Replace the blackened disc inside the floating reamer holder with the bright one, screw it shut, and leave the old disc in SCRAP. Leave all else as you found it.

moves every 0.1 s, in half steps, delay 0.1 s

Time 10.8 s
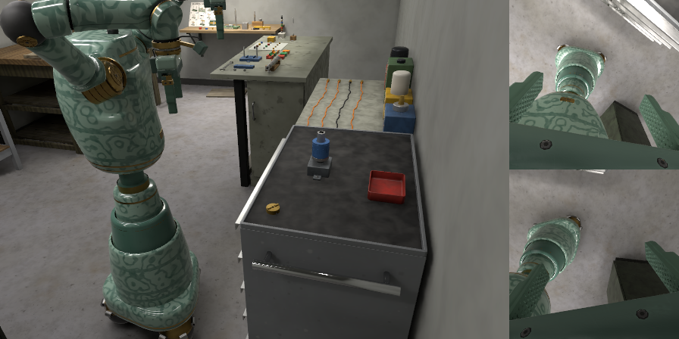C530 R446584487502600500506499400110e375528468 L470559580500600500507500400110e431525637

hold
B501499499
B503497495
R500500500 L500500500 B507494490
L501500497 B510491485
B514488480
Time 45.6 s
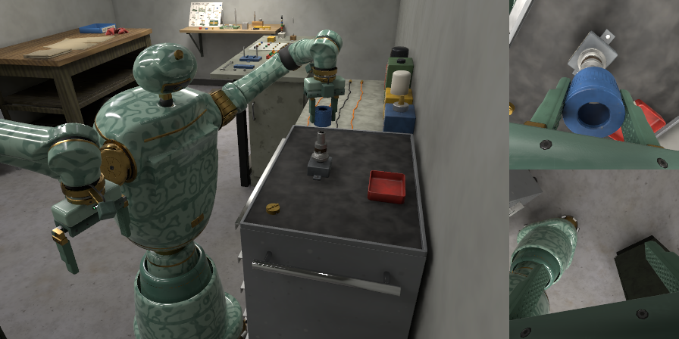C530 R421622390496600501446499416110e355566414 L547614525499600500599501512053e528580590

L519528563500538500500
L523558570500538500500
L522574568502538499500
L519580563502538499500
L517584557500536500500
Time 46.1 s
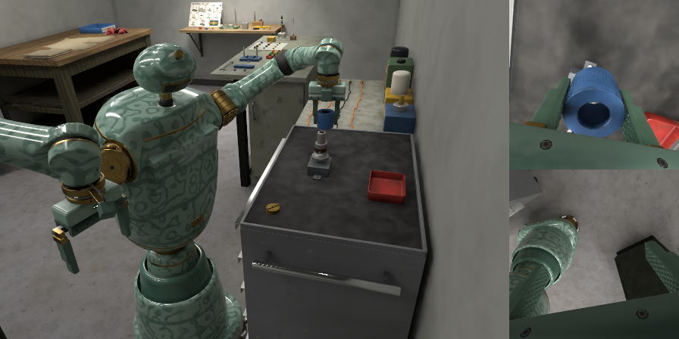C530 R421622390496600501446499416110e355566414 L552626541499600500597501477053e524588603

L516586556500536500500
L515586551500538500500
L513580543502538499500
L507562528502536499500
L503540514500534500500
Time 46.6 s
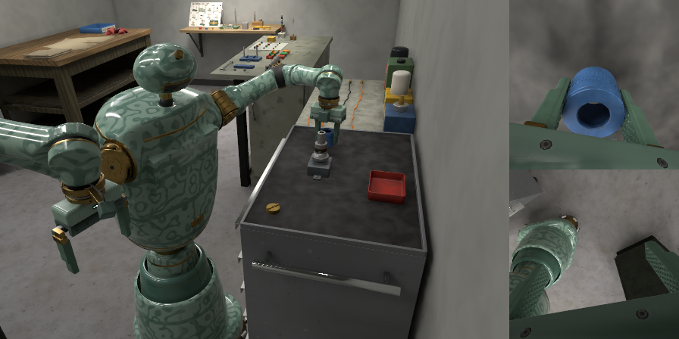C530 R421622390496600501446499416110e355566414 L556648554499600500584501446053e520603614

L500516504500522500500
hold
hold
L500496500
L500498500
L500506500
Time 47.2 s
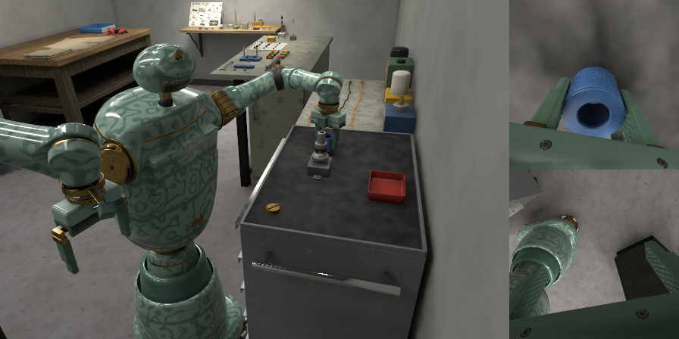C530 R421622390496600501446499416110e355566414 L556652555499600501576501435053e518606615

L500514500
L500516500
L500512500
L500506500
L498504501500500500513
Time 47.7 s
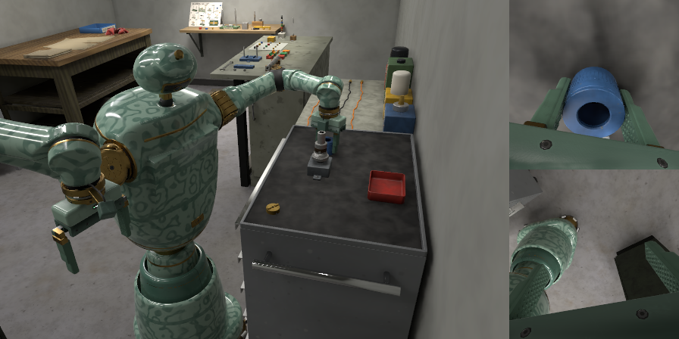C530 R421622390496600501446499416110e355566414 L557656555499600501576501435053e519607615

hold
hold
hold
L500498500
L500486500
L498468501
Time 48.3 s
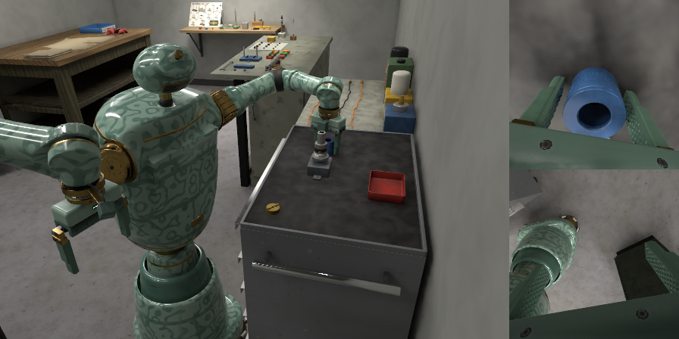C530 R421622390496600501446499416110e355566414 L557656555499600501576501435066e519607615

L497450499
L498436497499504498500
L497424490500516500500
L494414481500530500500
L484412461500538500500
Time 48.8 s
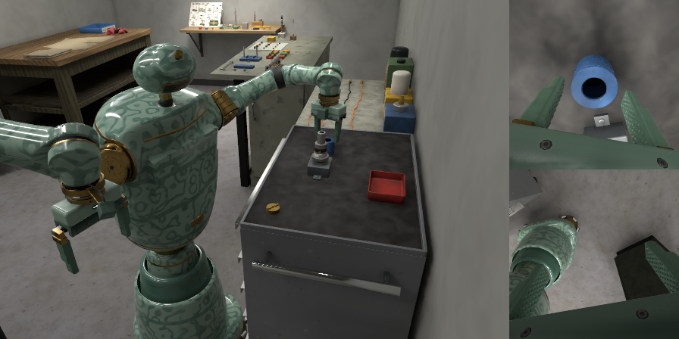C530 R421622390496600501446499416110e355566414 L556643554500600500573500432066e519603614

L477416439500540500500
L473430424501540502500
L471444413500540500479
L469462409500540500500
L470476411498540501500
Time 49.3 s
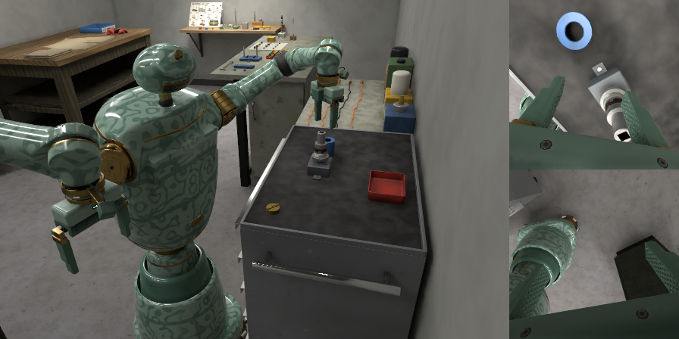C530 R421622390496600501446499416110e355566414 L551623538500600501545501411061e525588601

L477490430498540501500
L484502456498538501500
L492506482498524501500
hold
hold
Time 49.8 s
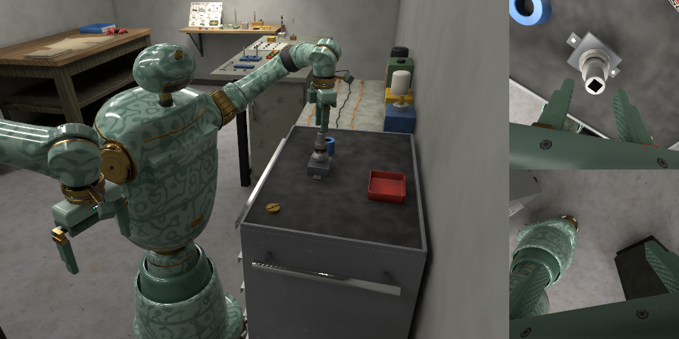C530 R421622390496600501446499416110e355566414 L546621522499600501514501401045e529582590

hold
L502508499
L502520499
L503536501
L501546502
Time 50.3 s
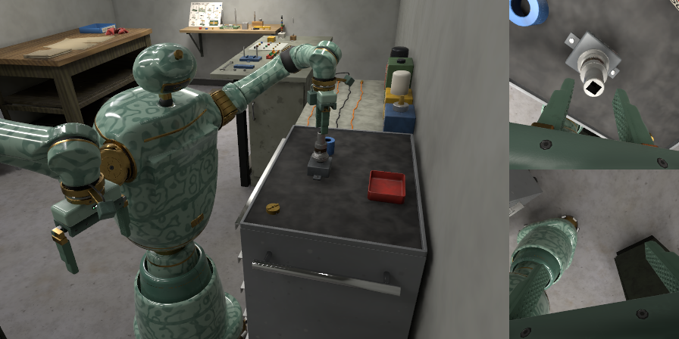C530 R421622390496600501446499416110e355566414 L546623522499600500514500401045e529583590

L498542501
L498530501
L500514500
hold
hold
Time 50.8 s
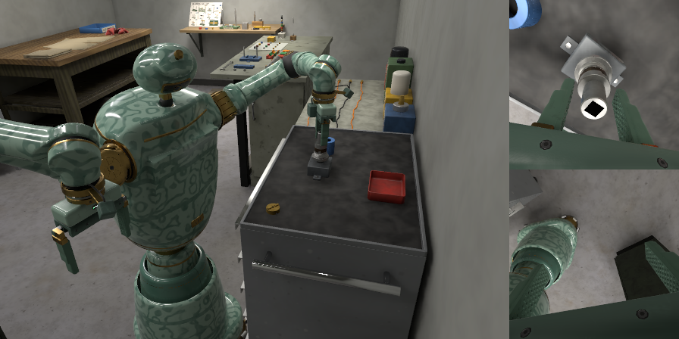C530 R421622390496600501446499416110e355566414 L546632522499600500514500401045e531588592

L498498501500500500460
L498498501500500500460
L498500501500500500466
hold
L500498500
L500484500
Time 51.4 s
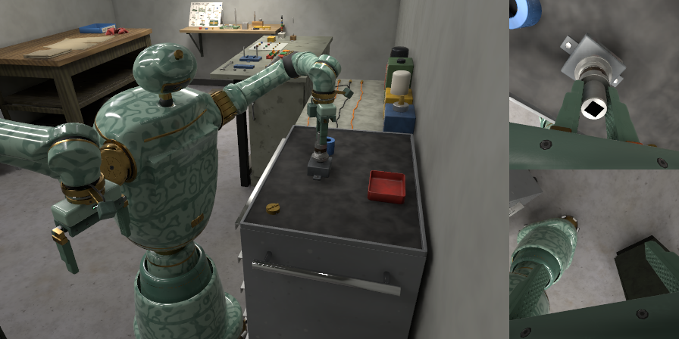C530 R421622390496600501446499416110e355566414 L546632522499600500514500401025e531588592

L499468498
L495458491
L487462482
L477490463
L468526444
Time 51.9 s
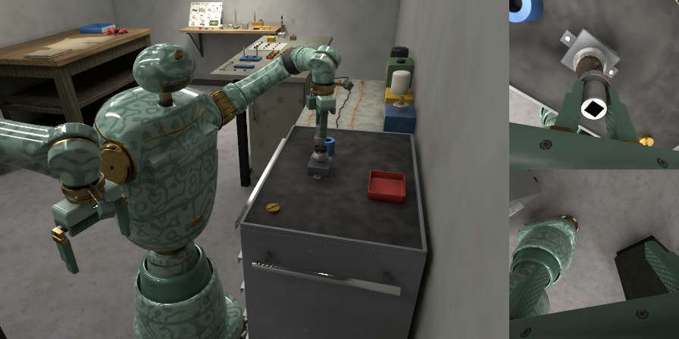C530 R421622390496600501446499416110e355566414 L545624520499600500514500401025e530584589

L464558433
L463574431
L464582437
L468582444
L477566460
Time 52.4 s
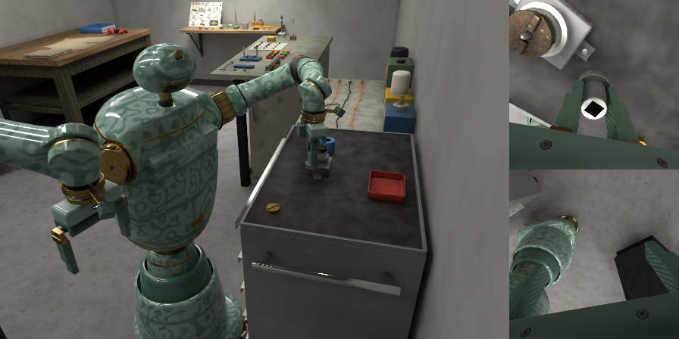C530 R421622390496600501446499416110e355566414 L536641503499600501514501401025e537588576

L486544476
L492522491
hold
hold
hold
hold
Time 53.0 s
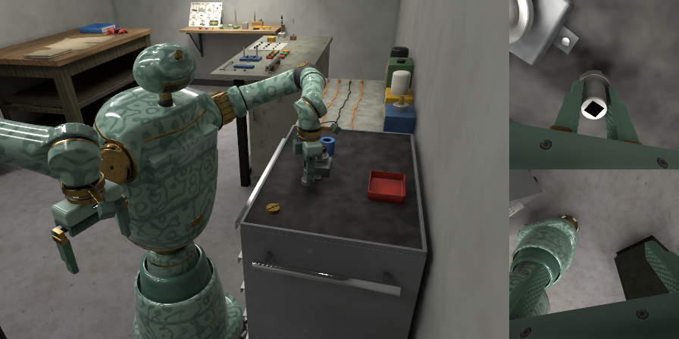C530 R421622390496600501446499416110e355566414 L534650498499600500514500401025e539593570

L500506500
L498514501
L498518501
L499512503
L501508502
L500504500500500500513
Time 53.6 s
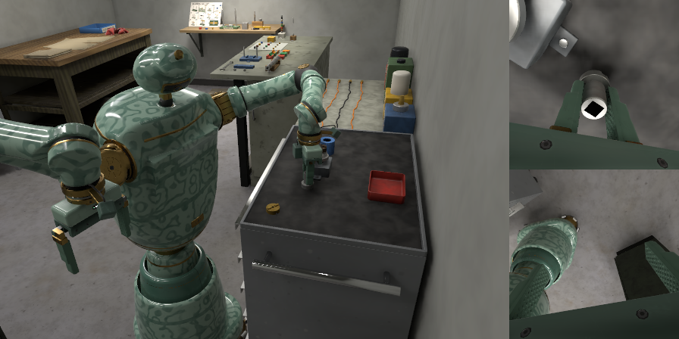C530 R421622390496600501446499416110e355566414 L533653499499600500514500401025e540594570

hold
L500502500
hold
L498498501
L498488501
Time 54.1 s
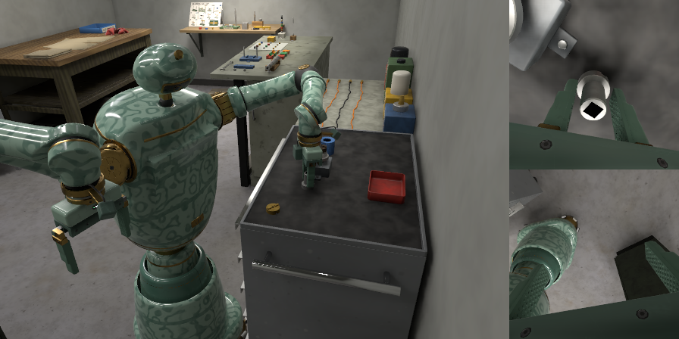C530 R421622390496600501446499416110e355566414 L534654498499600500514501401038e540595570

L498476501
L498460501
L499446503500500500520
L509434516
L517430534
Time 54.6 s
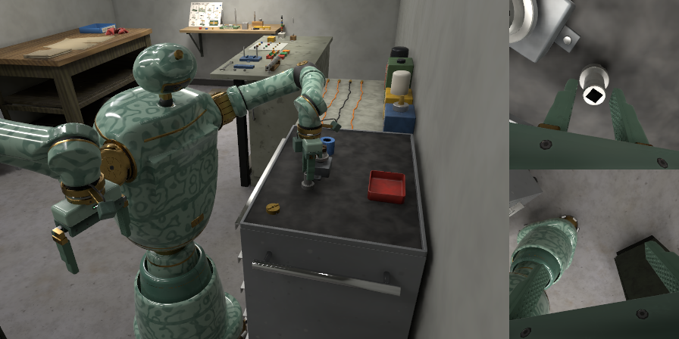C530 R421622390496600501446499416110e355566414 L534646499499600500514500401046e539591571

L528436558
L537446573
L542460582
L543472579502500499500
L532488560
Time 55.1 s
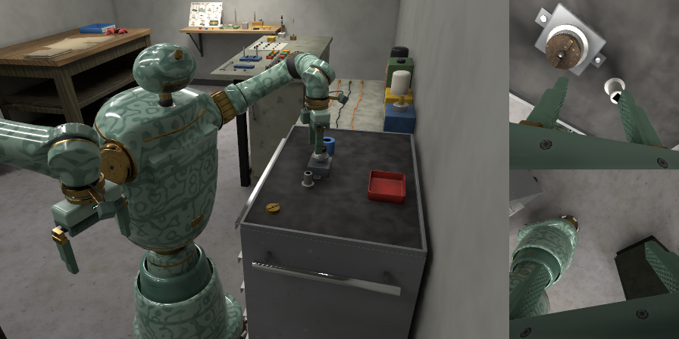C530 R421622390496600501446499416110e355566414 L541631513499600500514500401058e533586584

L520502539
L508506518
hold
L500500500
hold
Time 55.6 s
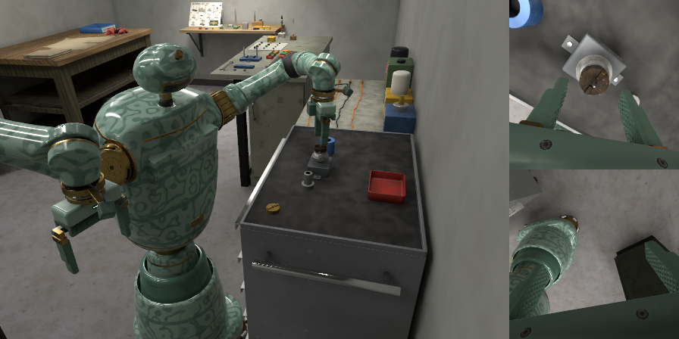C530 R421622390496600501446499416110e355566414 L546630522499600500514500401058e531588592

hold
L500506500
L500516500
L500528500
L501534502
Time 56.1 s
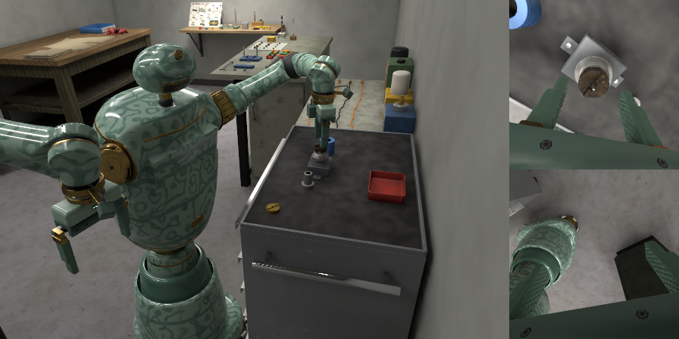C530 R421622390496600501446499416110e355566414 L546633522499600501514501401058e531588592

L501530502
L498522501
L498512501
hold
hold
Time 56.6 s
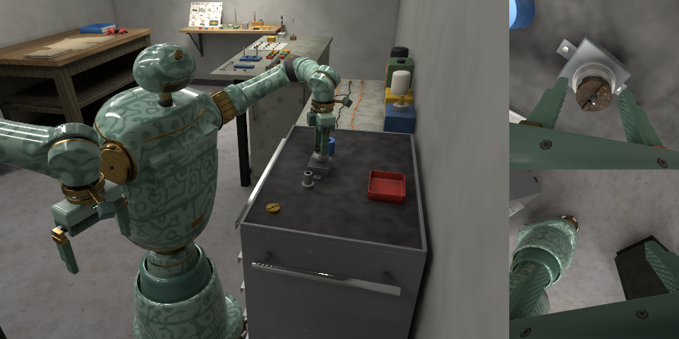C530 R421622390496600501446499416110e355566414 L546639523499600500514501401058e532592592

L500498500500500500460
L500498500500500500460
L498498501500500500460
L498498501500500500490
L498496501500500500490
L500488500500500500490
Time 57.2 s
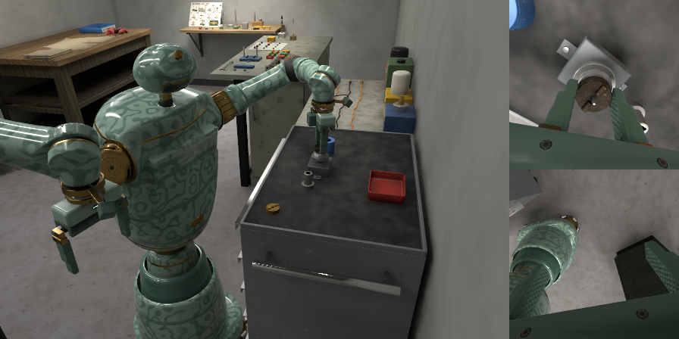C530 R421622390496600501446499416110e355566414 L546639523499600501514501401037e532592592

L499476498
L497466499
L500458500
L507450496500498500500
L520446486500496500500
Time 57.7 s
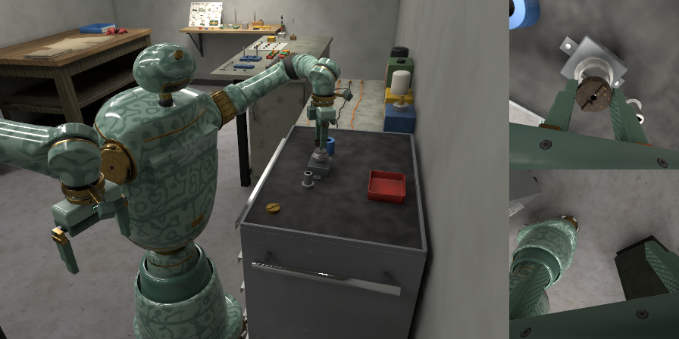C530 R421622390496600501446499416110e355566414 L546633522499600500514501401037e531589592

L541462472500494500500
L563484457499490498500
L576510448499486498500
L581528445499484498500
L581540445500482500500
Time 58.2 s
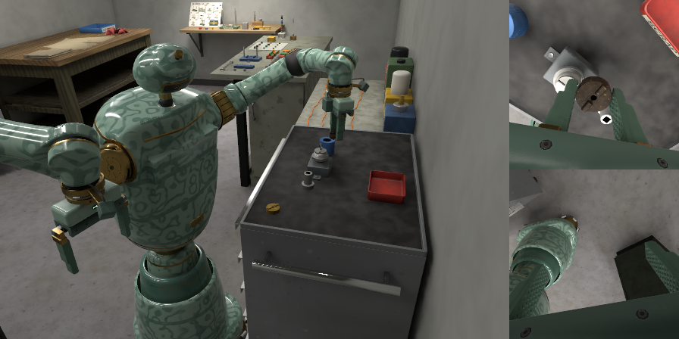C530 R421622390496600501446499416110e355566414 L559626514499600500521500402037e534584580

L579546446499482498500
L576550448499482498500
L575552450499482498500
L572552452501484497500
L567550455501488497500
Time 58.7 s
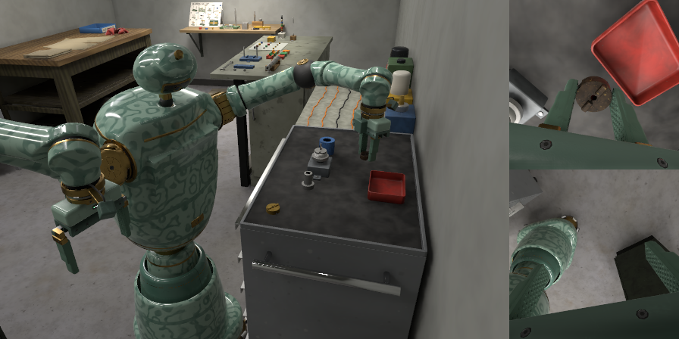C530 R421622390496600501446499416110e355566414 L579637500498600500537501407037e539589559

L550540467499490498500
L532528479
L516512491
hold
L500500500
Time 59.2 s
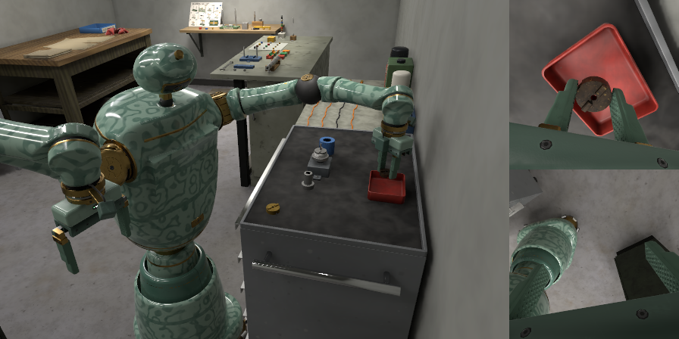C530 R421622390496600501446499416110e355566414 L591646493499600500543501410037e539596543

hold
L499500498
L499500489
L497504479
L496516481
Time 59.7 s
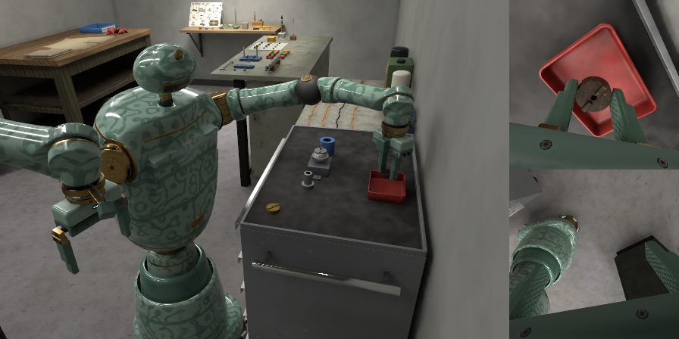C530 R421622390496600501446499416110e355566414 L591646492499600500543500410037e539596542

L499528494
L500536500
L499538503
L498530501
L498518501
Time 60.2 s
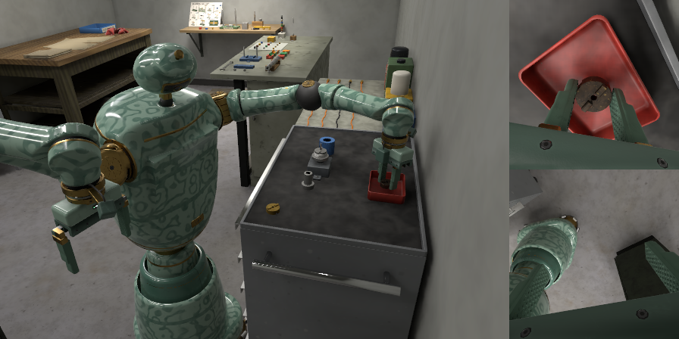C530 R421622390496600501446499416110e355566414 L590654490499600500543501410037e540600541

L498508501
L498504501500498500514
hold
hold
hold
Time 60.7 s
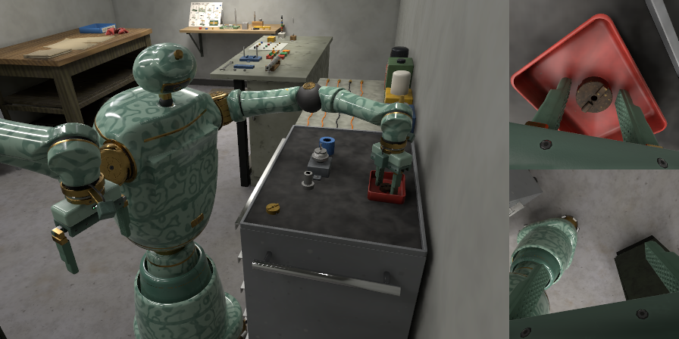C530 R421622390496600501446499416110e355566414 L590657490499600500544501410051e540601541

L501498502
L501488502
L497470499500500500507
L484442496
L467424494
L439428486
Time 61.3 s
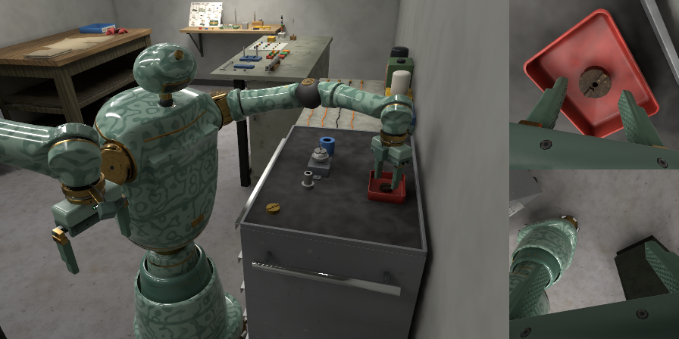C530 R421622390496600501446499416110e355566414 L588649489499600500544501410058e540598541

L415444479
L398464475
L391478474
L389490475
L388496474
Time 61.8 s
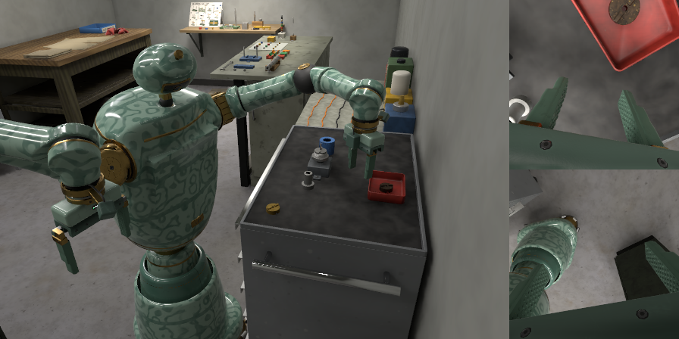C530 R421622390496600501446499416110e355566414 L565638483500600500544500410058e538589549

L387504475
L386508473
L387512472
L390516473
L390520473
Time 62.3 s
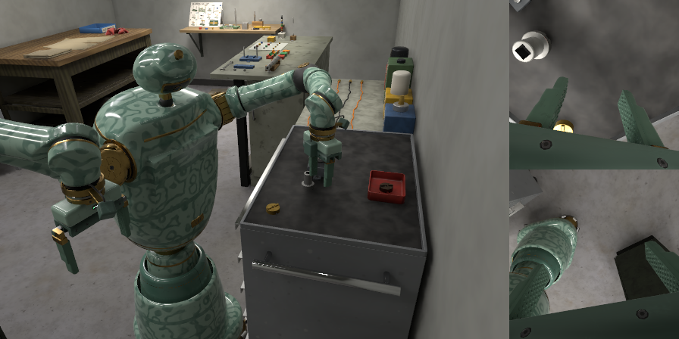C530 R421622390496600501446499416110e355566414 L536640476500600500544500410058e538588549

L390524473
L393526473
L399528477
L426526482
L452520488
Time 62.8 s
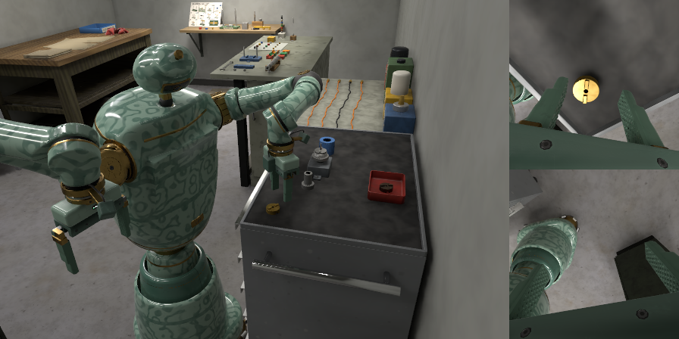C530 R421622390496600501446499416110e355566414 L510646469500600501544500410058e537591537

L476510495
hold
hold
L500500500
L500502500500498500500
L502508503500486500500e504516500
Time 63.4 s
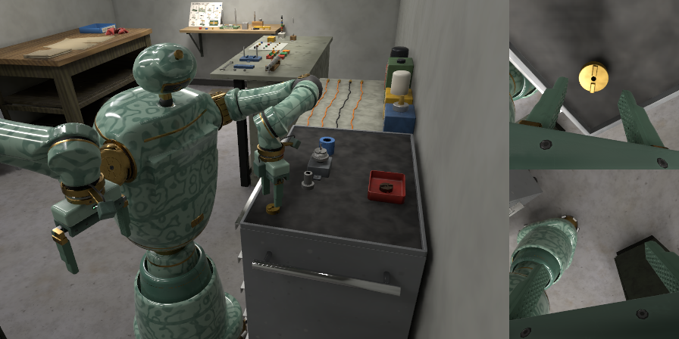C530 R421622390496600501446499416110e355566414 L506648468500600500544500410058e536592534

L503516505500472500500
L503530505500462500500
L502538503500460500500
L499534503500462500500
L498524501500464500500
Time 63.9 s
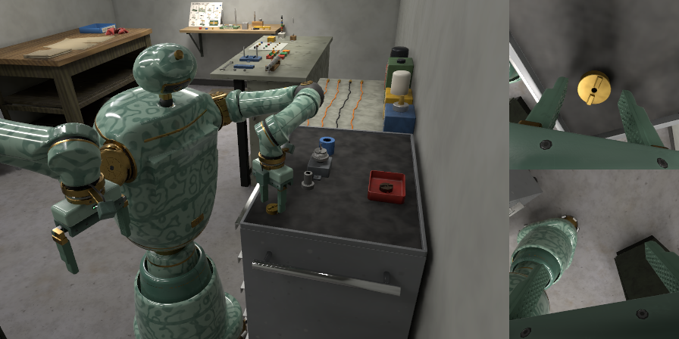C530 R421622390496600501446499416110e355566414 L506655469499600500567501426058e538598534

L500512500500478500500
L500504500500492500500
hold
L498498501500500500460
L498498501500500500460
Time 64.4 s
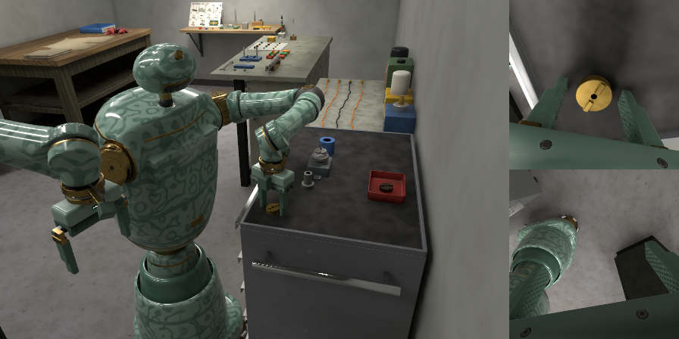C530 R421622390496600501446499416110e355566414 L506657469499600500576501436058e538601534

L500498500500500500460
L500500500500500500490
L500498500500500500490
L498494501500500500490
L500484504500502500500
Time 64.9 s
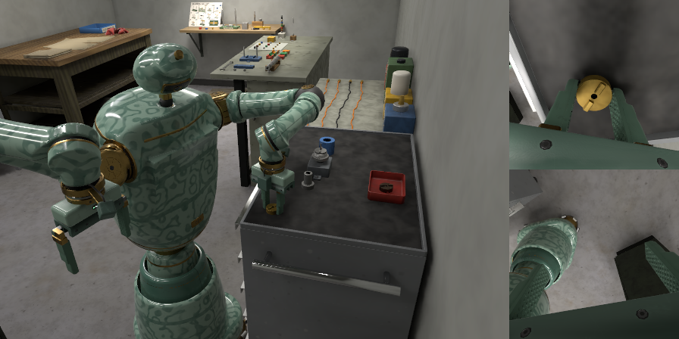C530 R421622390496600501446499416110e355566414 L506657469499600501577501436037e538601534

L513464518499512498500
L528446537499522498500
L544440560500528500500
L557444576501532502500
L564450583500534500500
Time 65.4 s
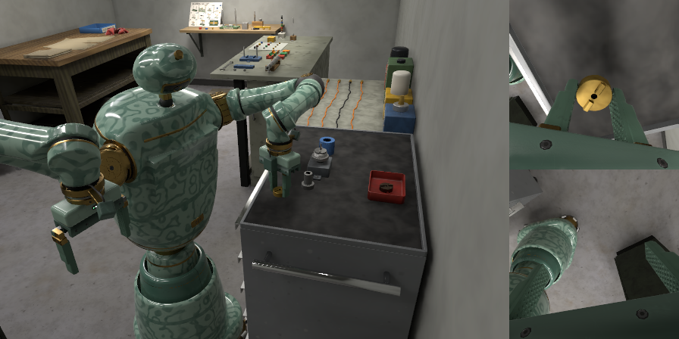C530 R421622390497600501446499416110e355566414 L513646478500600500565500424037e539594543

L566454587502536499500
L567458589502538499500
L568460590502540499500
L568464590502538499500
L568468590502538499500
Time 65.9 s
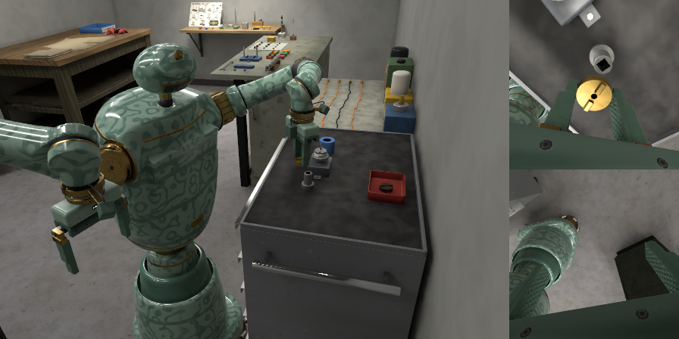C530 R421622390497600501446499416110e355566414 L530635501499600500536500407037e538588570

L568472590502536499500
L565476585502534499500
L549486566502530499500
L532496544502526499500
L516500521502516499500
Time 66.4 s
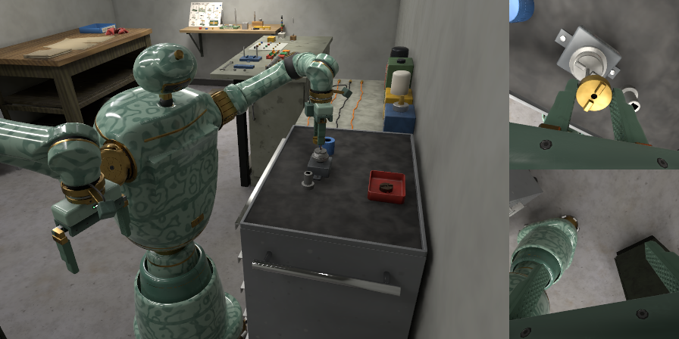C530 R421622390497600501446499416110e355566414 L545630521499600500506500400037e532588590

L507500508
hold
hold
L498504501
L496508500
L497512502
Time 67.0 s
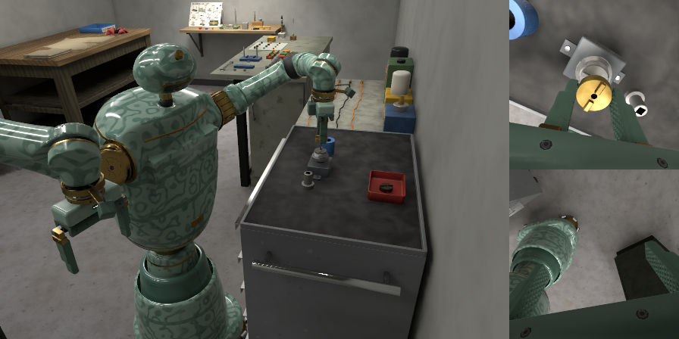C530 R421622390496600501446499416110e355566414 L546631523499600500502500400037e531589592

L498512501
L500518500
L500520500
L498520501
L498518501
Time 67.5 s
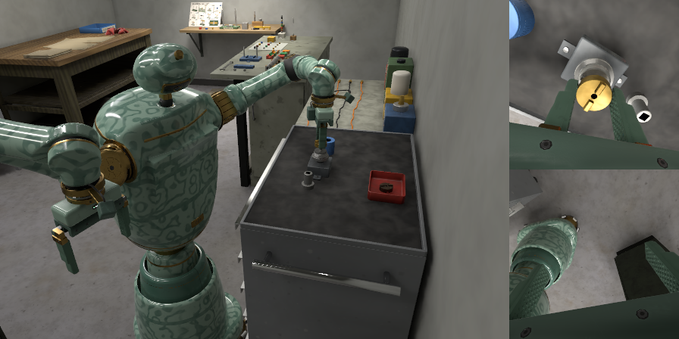C530 R421622390496600501446499416110e355566414 L546635523499600500502500400037e532591592

L500516500
L500510500
L498506501
hold
hold
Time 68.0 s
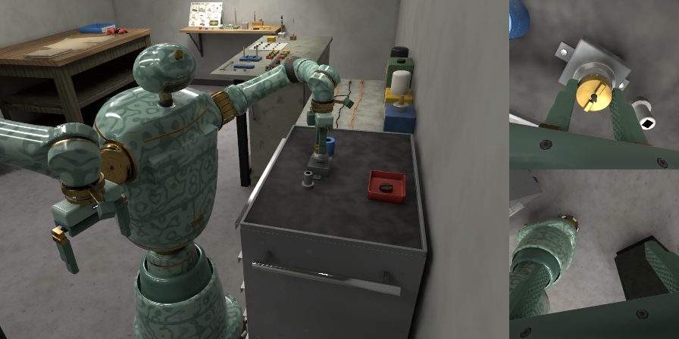C530 R421622390496600501446499416110e355566414 L546639523500600500502500400037e532593593

L498502501500500500514
hold
hold
hold
L500488500
L500472500
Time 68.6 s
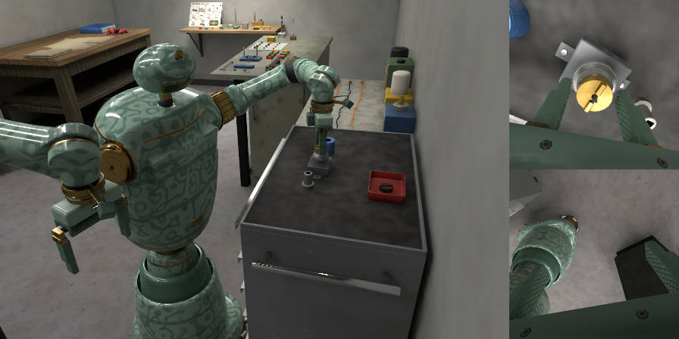C530 R421622390496600501446499416110e355566414 L546639523500600500502500400051e532593593

L496456493
L489448481500496500500
L476462458500494500500
L461496432500492500500
L454530416500490500500
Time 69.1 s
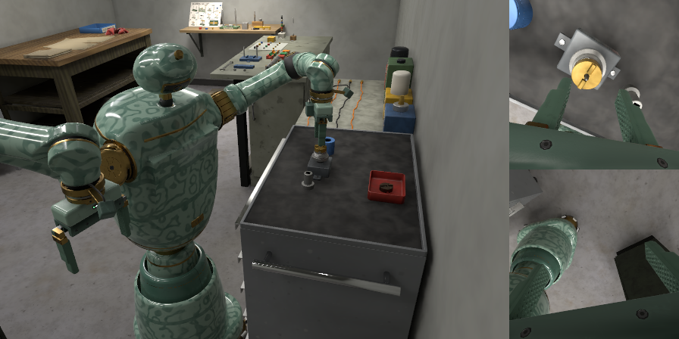C530 R421622390496600501446499416110e355566414 L544629518500600500504500400051e532588588

L453554414500488500500
L462558429498488501494
L473550453498492501500
L484532477498496501500
L493514492
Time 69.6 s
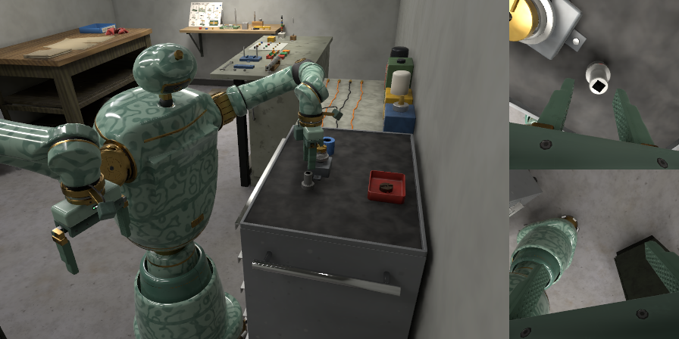C530 R421622390496600501446499416110e355566414 L534641500500600501513501401045e538590571

hold
hold
hold
hold
L501510502
L501522502
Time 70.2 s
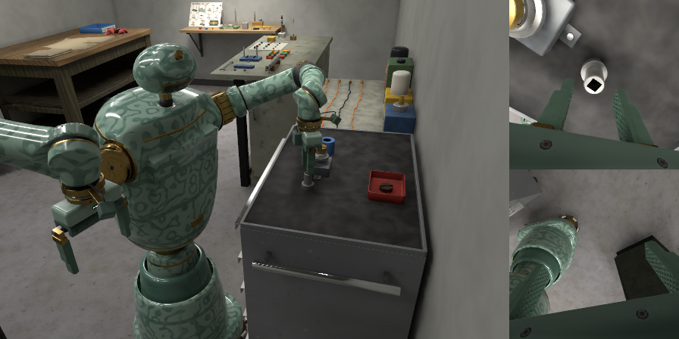C530 R421622390496600501446499416110e355566414 L533643498500600500514500401045e539591570

L501536502
L500544500
L500542500
L500530500
L498516501
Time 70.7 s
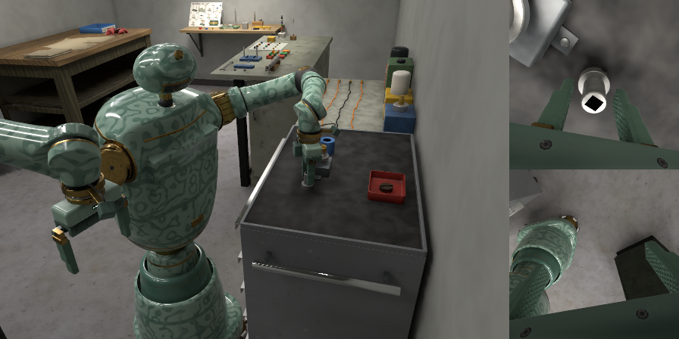C530 R421622390496600501446499416110e355566414 L533652499499600500514501401045e540596570

hold
hold
L500498500500500500460
L501498502500500500460
L500498500500500500463
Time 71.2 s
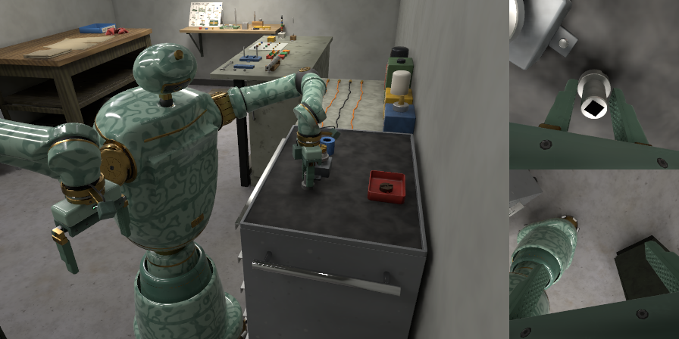C530 R421622390496600501446499416110e355566414 L533654499499600500514500401024e540597570

hold
L498498501
L498494501
L501484502
L502460503
L503438510
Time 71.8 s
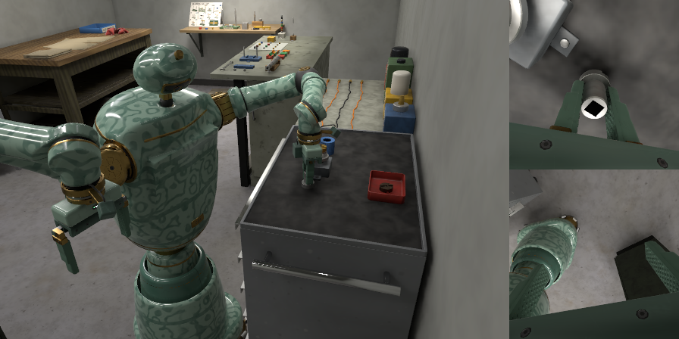C530 R421622390496600501446499416110e355566414 L534652499499600500514501401025e540597570

L511418524
L520412539
L527418556
L534432568
L539448577
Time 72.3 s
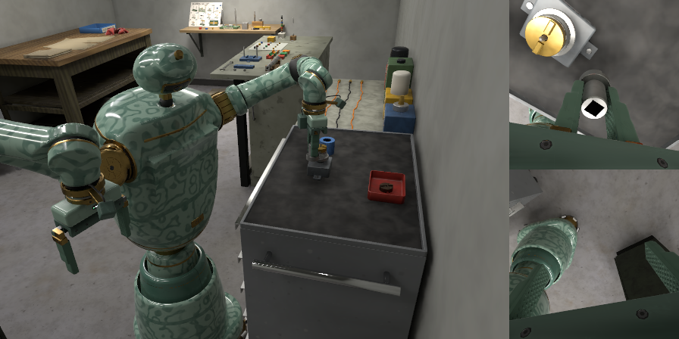C530 R421622390496600501446499416110e355566414 L538632508499600500514500401025e536588578

L540464574
L531484558
L519498537
L508502518
hold
